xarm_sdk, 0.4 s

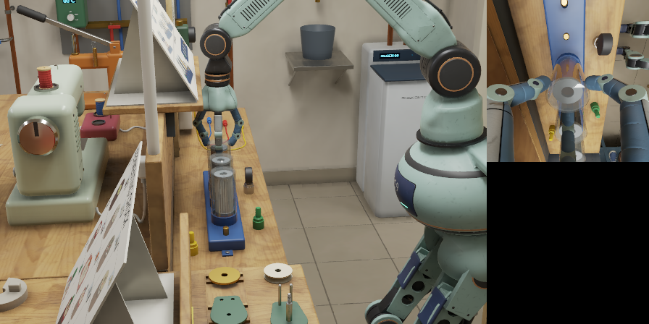R 517 -63 127, 1 0 -100, -83 56 0, 51, tips 0 -34 146, 29 17 146, -29 17 146. Base. Camera 603 1614 747, -8 -92 -37, -100 9 -2
arm.set_servo_cartesian([516.8, -62.7, 126.8, -179.7, 0.3, -124.0])
arm.set_gripper_position(308)
arm.move_thumb(0.0, -33.6, 146.2)
arm.move_index(28.9, 16.7, 146.1)
arm.move_middle(-29.3, 17.4, 146.0)
base.move(0.0, 0.0, 0.0)

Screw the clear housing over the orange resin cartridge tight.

arm.set_servo_cartesian([516.8, -62.7, 126.8, -180.2, 0.0, -174.8])
arm.set_gripper_position(220)
arm.move_thumb(0.0, -14.2, 138.7)
arm.move_index(5.0, 2.3, 134.6)
arm.move_middle(-5.6, 2.8, 135.3)
base.move(-0.1, 0.1, 0.0)
